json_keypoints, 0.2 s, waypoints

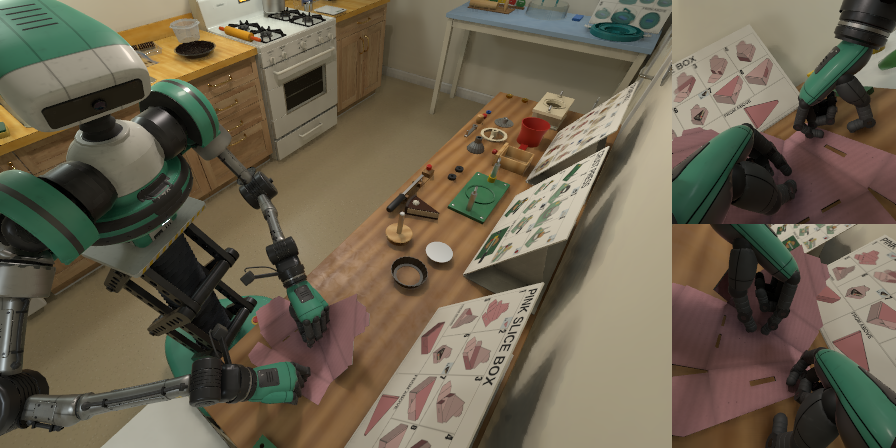R 506 -211 877, 7 6 -100, 79 61 9, 21, tips 16 22 106, 17 72 107, 6 43 75, -10 40 66, -21 39 60. L 510 -106 899, 19 -35 -92, -81 47 -35, 0, tips 15 -37 124, 16 -57 125, 6 -44 74, -10 -40 66, -22 -39 59. Base. Camera 712 -393 1658, -27 64 -72, 93 36 -2
{"right": {"points": [498.0, -218.3, 996.6, 490.0, -223.9, 875.3, 522.4, -198.9, 878.9], "thumb": [16.0, 21.8, 105.7], "index": [16.7, 72.2, 107.2], "middle": [6.2, 43.4, 74.7], "ring": [-9.6, 40.0, 66.2], "little": [-21.1, 39.0, 59.7]}, "left": {"points": [486.5, -64.3, 1009.3, 501.6, -101.3, 895.7, 517.9, -110.7, 902.7], "thumb": [14.9, -36.7, 123.6], "index": [16.1, -57.2, 125.1], "middle": [6.2, -43.7, 74.4], "ring": [-9.8, -40.2, 65.9], "little": [-21.5, -39.1, 59.4]}, "base": [0.0, 0.0, 0.000]}

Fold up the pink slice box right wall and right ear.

{"right": {"points": [498.0, -216.2, 994.5, 490.9, -221.3, 873.0, 523.8, -196.4, 877.2], "thumb": [16.0, 21.3, 106.1], "index": [16.8, 72.4, 107.1], "middle": [6.2, 43.4, 74.8], "ring": [-9.7, 40.7, 66.5], "little": [-20.6, 39.5, 59.7]}, "left": {"points": [487.2, -64.6, 997.4, 491.5, -94.4, 879.2, 526.5, -115.4, 893.8], "thumb": [11.3, -12.6, 126.8], "index": [15.5, -57.1, 125.3], "middle": [6.7, -43.5, 74.0], "ring": [-10.4, -40.3, 66.1], "little": [-21.1, -39.1, 58.6]}, "base": [0.0, -0.1, -0.001]}
